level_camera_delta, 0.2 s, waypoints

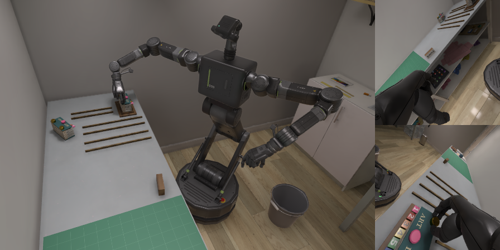R -385 893 1409, 0 100 0, 34 0 -94, 19, tips 14 28 124, 24 61 125, 6 62 125, -10 43 56, -22 41 51. L 365 844 814, 0 100 0, 100 0 5, 52, tips 15 -1 124, 15 -93 125, 6 -44 74, -9 -40 66, -21 -39 60. Base. Camera 1811, 4 61 80, 100 -6 0

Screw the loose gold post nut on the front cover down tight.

R500500500500504500485t502511498i499494498m500495498r500500500l501499501 L500500500500500500501t500500500m500500500r500500500l500500500 B500500500
